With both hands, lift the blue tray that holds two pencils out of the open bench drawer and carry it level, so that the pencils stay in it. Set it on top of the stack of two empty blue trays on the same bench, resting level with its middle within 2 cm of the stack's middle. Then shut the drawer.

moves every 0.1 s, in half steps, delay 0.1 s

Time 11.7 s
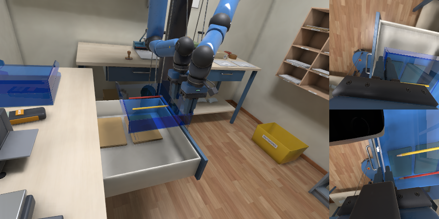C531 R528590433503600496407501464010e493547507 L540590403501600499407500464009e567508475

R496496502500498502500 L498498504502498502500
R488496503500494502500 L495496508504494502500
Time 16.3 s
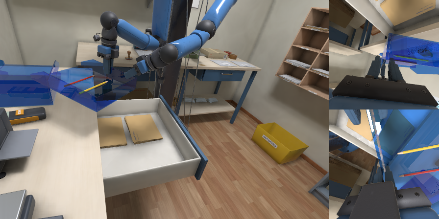C531 R443582458496600501458499409010e499547512 L469576446429562532458499409026e556519490

R502498500498500498500 L508490497
R500498500 L517480493500500500506
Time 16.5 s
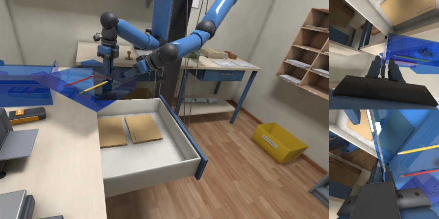C531 R443582458496600500458499409010e499547512 L469575446429562532458499409026e556519490

R494498500498504498500 L531464486
R484496497498508500500 L545452481498500498509
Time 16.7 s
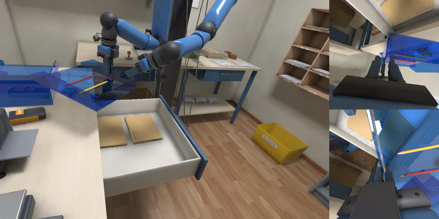C531 R442582458496600500458498409010e499547512 L472573445429562532458498409026e557520491

R471496492498512500500 L562460476495498492500
R457494489498516500500 L572472471491496487511
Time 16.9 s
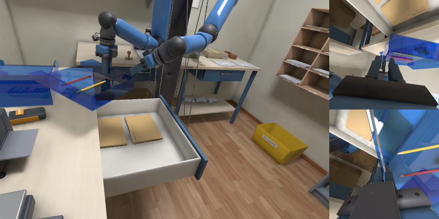C531 R440582458496600500455498411010e498547510 L478567442430564531458498409030e560522492

R447494488500522500500 L583488468487494485500
R439494486500524500500 L591500466485492481500
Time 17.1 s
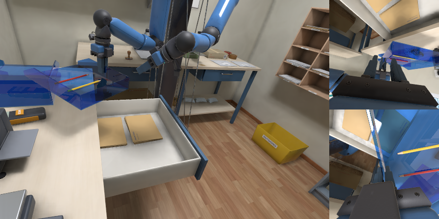C531 R437581457497600500450498413010e495547507 L484565440432568528460497409037e564525493

R437492485498524500500 L595504465483492479500
R435492487498524500500 L595504465483492479504
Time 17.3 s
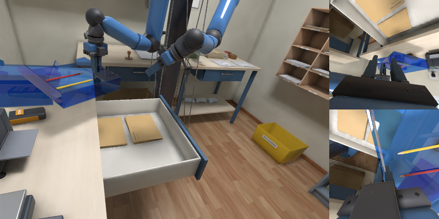C531 R430581455497600501442499418010e490547503 L494565436436574522462494408037e568528494

R435494487498524500500 L595504465483492479500
R437494489498524500500 L595504465482492477500
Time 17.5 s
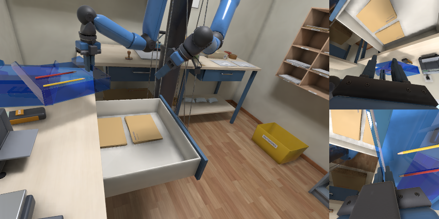C531 R421580453498600500433499426010e484547499 L507565431443581513465490407041e572530496

R434496491496522502500 L595502465482492477500
R434496493496520502500 L595504465483492479504
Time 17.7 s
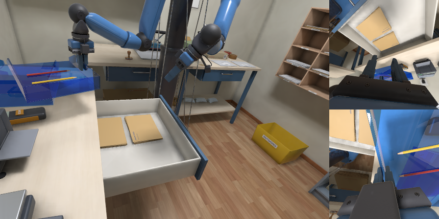C531 R413580452498600500426499432010e479546496 L518566427450586505467486406041e575531497

R434496497496520500500 L595502463483490479500
R434498499496520500500 L597502463484490477500
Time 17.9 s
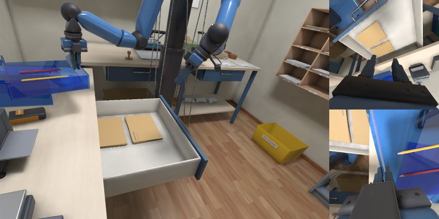C531 R406579451498600499421498438010e474544493 L529566423457590498469483406045e578533498

R436498501498520502500 L595502465484492477500
R435498505498520502500 L595502465482492477504
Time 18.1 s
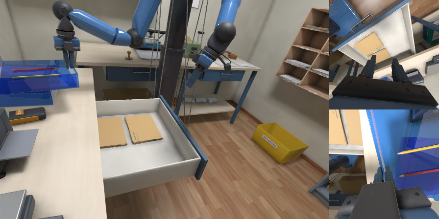C531 R399580451499600498417498445010e468542491 L539566419465593491471480406045e581534498

R439498512498518502500 L593500465481492479500
R443498516498514502500 L585500468485492481500
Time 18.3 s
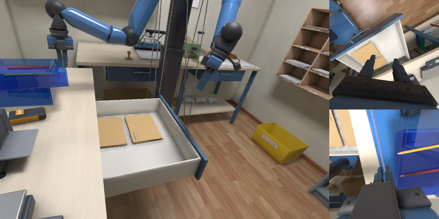C531 R392580452499600497413498451010e462540489 L550566415473595483472476407049e583534499

R447498518500512502500 L564500477489494485500
R452498521500510502500 L539500485493496489500
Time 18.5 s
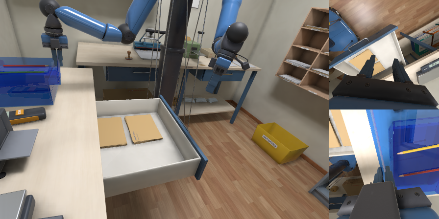C531 R385579454499600497410498456010e458538489 L559566412480595478473473408049e585535500

R460498523500508502500 L519500493
R466498524500506502500 L504498498498500498500
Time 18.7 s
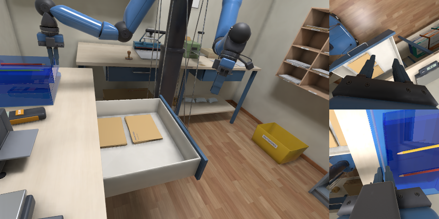C531 R380579456499600497409498459010e454536489 L562566411483595475474472408049e586535500

R474498522500506502500
R480498521500504504500
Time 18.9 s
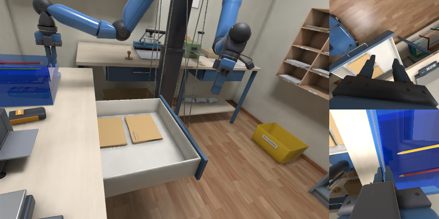C531 R377580459499600497408498461010e451535489 L562566410483595475473471408049e586535500

R487498513
R491498507
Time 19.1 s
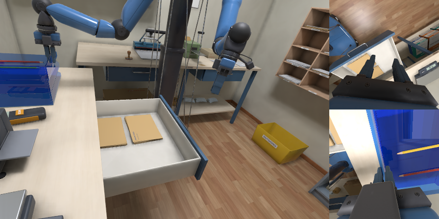C531 R375580461499600497407498462010e450535490 L562566410483595475473471408049e586535500

hold
R500498502502502504500
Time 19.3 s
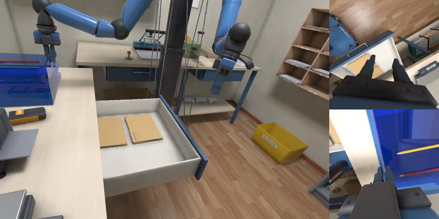C531 R374579461498600497408497462010e449534490 L562566410483595475473471408049e586535500

R500498500
hold
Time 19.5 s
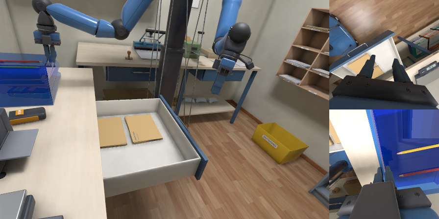C531 R374579461498600497407497463010e450535490 L562566410483595475473471408049e586535500

R500500500500500500516
hold
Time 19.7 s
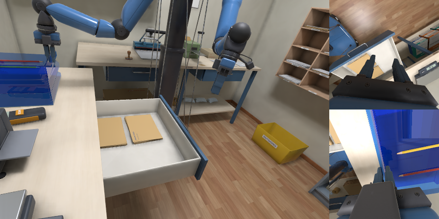C531 R374579461498600497407497463010e450535490 L562566411483595475473471408049e586535500

hold
hold
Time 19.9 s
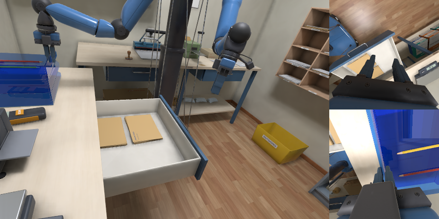C531 R374580461499600497407498463010e449534490 L562566410483595475473471408049e586535500

hold
hold
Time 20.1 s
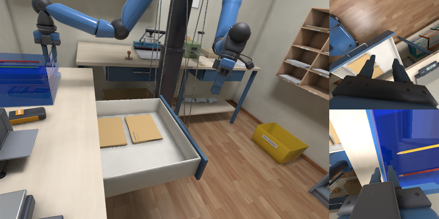C531 R374579461498600497407497463026e449534490 L562566410483595475473471408049e586535500

R500498500
R498488500500500504500
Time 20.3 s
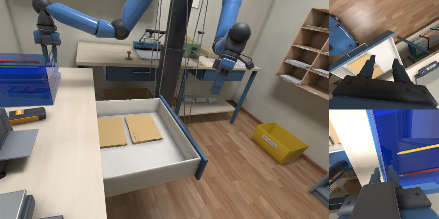C531 R374579461498600497407497463026e450534490 L562566410483595475473471408049e586535500

R498474500497500508500
R504458498495500512500
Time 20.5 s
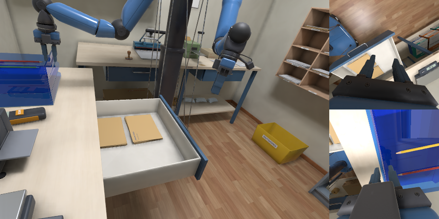C531 R374578461496600497407495463026e450535490 L562566410483595475473471408049e586535500

R510446495493504514500
R533454486493510512500
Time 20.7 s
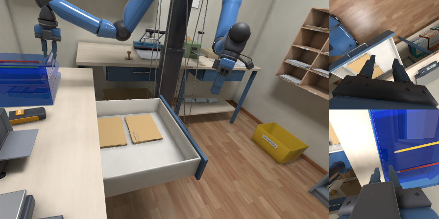C531 R375572461491599495408489463026e452536491 L562566410483595475473471408049e586535500

R558472476494514506500
R581492468494518502500
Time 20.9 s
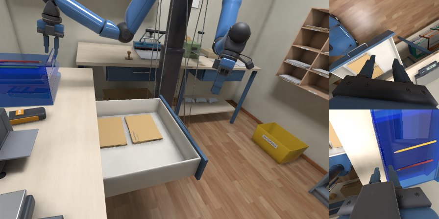C531 R379568459486599492407485468026e455538491 L562566411483595475473471408049e586535500

R595506463496522498500
R599512463494524496500
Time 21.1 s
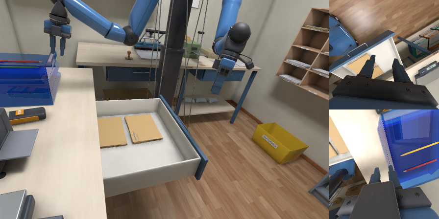C531 R389567455485599491404484475026e462540492 L562566411483595475473471408049e586535500

R601514467494526496494
R602516469494526496500
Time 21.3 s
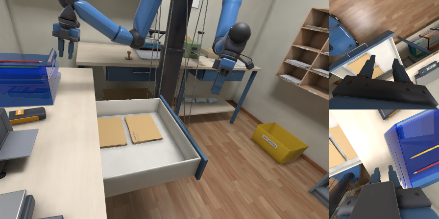C531 R400569451486599491402484485026e469543493 L562566410483595475473471408049e586535500

R602518471494524494489
R602520473497524492500
